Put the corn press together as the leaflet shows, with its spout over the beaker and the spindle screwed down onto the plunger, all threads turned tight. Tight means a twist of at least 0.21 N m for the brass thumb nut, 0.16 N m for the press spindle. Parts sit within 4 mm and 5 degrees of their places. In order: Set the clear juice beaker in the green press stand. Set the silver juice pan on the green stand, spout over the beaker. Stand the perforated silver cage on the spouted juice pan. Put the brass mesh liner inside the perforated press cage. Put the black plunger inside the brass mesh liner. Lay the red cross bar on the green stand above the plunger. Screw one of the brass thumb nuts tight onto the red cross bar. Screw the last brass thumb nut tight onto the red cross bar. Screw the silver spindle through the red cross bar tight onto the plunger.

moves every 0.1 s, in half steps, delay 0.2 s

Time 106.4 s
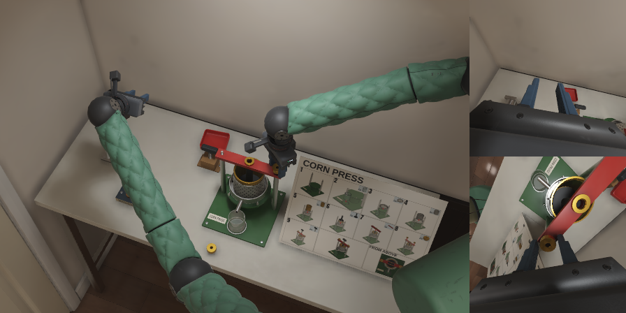C555 R524858489500600500442500582039e639747477 L423838543528557577594499466035e469848397

R504496499500382500500
R503496497502384501500e491522501
R501498496502384501500
R503498499500382500500e496522501
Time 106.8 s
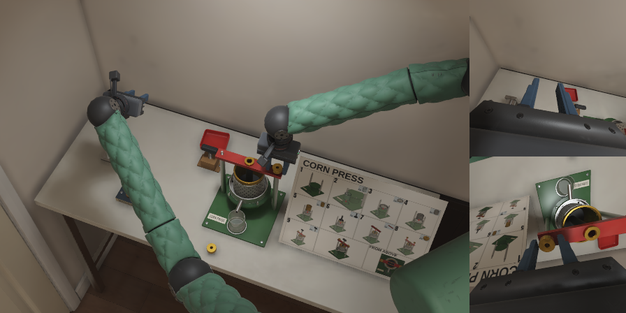C555 R525858489500600500401500514039e640749477 L424838543528557577594499466035e470848397

R503498499500384500500
R503496499500384500500e491520501
R503496497500384500500
R501496498502384501500e489518500
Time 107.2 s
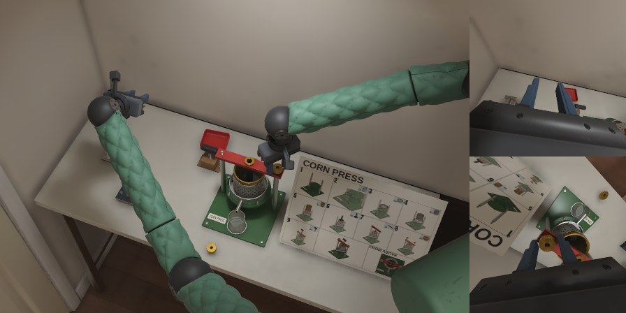C555 R525858489500600500430500428039e641751477 L423838543528557577594499466035e470848397

R503500497502384501500e489520500
R503496499500382500500e487514500
R503496497500386500500
R501498496500384500500e489522500
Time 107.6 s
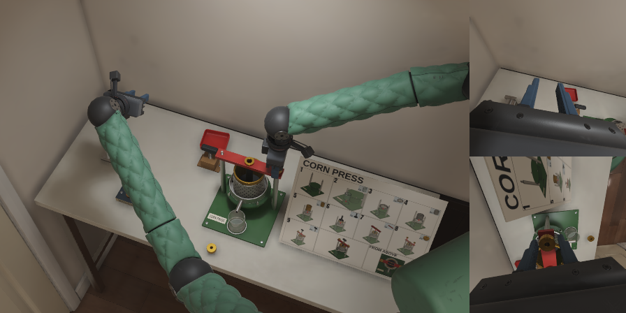C555 R525858489500600500506500400039e641752477 L424838543528557577594499466035e470848397

R503498499500386500500e489518500
R503498499500384500500
R503496497499384502500e494516500
R503496497501384503500 Le497488514
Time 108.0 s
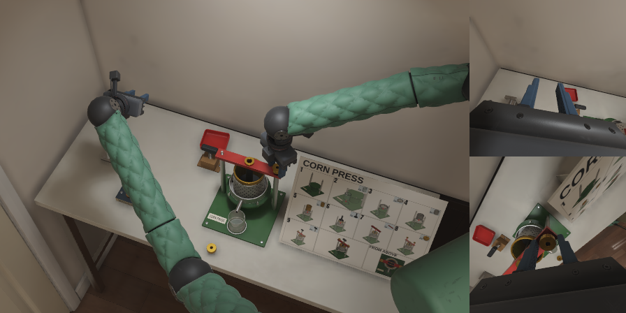C555 R524858489500600500578500437039e641753477 L423838543528557577594499466035e470848397

R503494499502384501500
R503496499502382501500
R503502497500384500500e489524500
R503496499500402500500
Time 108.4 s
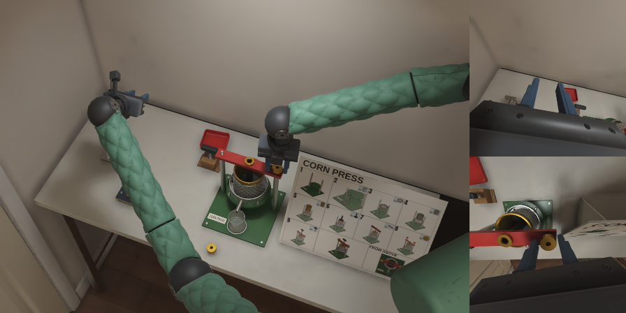C555 R524858489500600500600500505039e642754477 L423837543528557577594499466035e469848397

R502494501500424500500
R503498499500454500500
hold
hold
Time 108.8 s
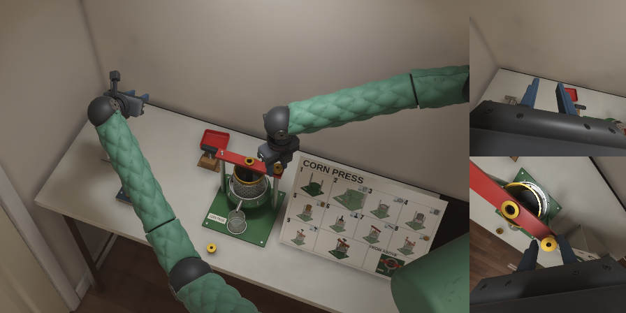C555 R524858489500600499577500564039e642755477 L423838543528557577594499466035e469848397

hold
R503496497500524500485e487506500
R503496497500552500500
R503496499500582500500e487506500
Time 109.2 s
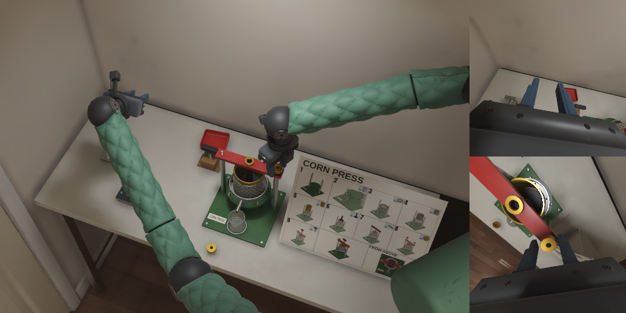C555 R524858489500600500575500566039e642755477 L423838543528557577594499466035e469848397

R501496496500604500500
R501496496500614500500e489514500
R501496496500616500494e487510500
R501496496500616500500
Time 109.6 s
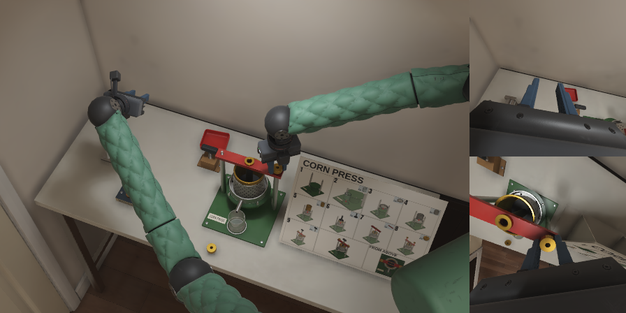C555 R525858489500600500600500509029e642754477 L424838543528557577594499466035e469848397

R499496496500616500500e487510500
R499496496500616500500
R499496496500618500500e483506500
R499496496500616500500
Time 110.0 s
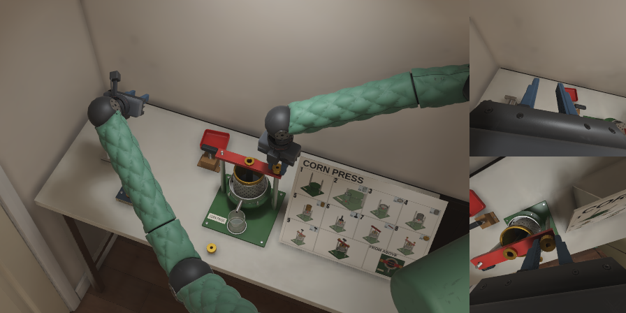C555 R525858489500600500574500433029e642753477 L424838543528557577594499466035e469849397

R499498496500616500500e487508500
R499498497499616502500
R499498497499616502500e489512500
R499498497499616502500
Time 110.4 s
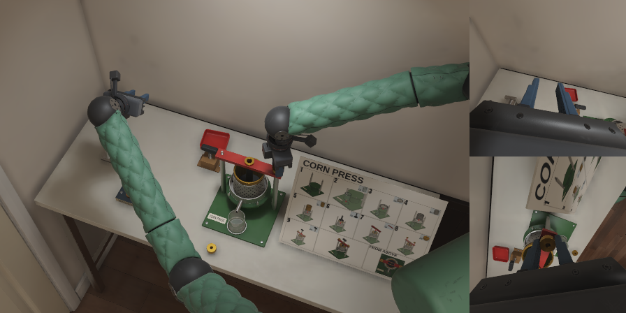C555 R525858489500600500490500401029e641752477 L424838543528557577594499466035e469849397

R499498497499618502500e483506500
R499498497499616502500
R499498497500618500500e487510500
R499498497500616500500e487508500
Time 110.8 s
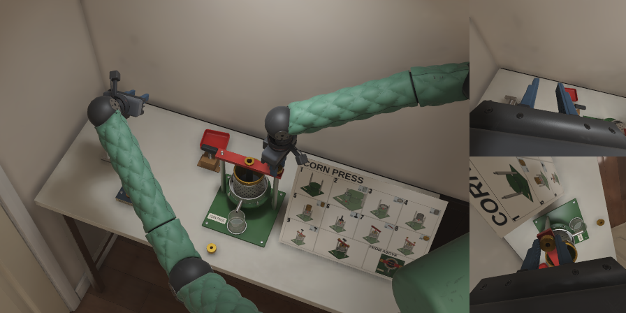C555 R525858489500600500426500433029e640750477 L424838543528557577594499466035e469848397

R499498497499616502500
R501498498499618502500e487504500
R501498498499618502500
R501498498500616500500e487506500
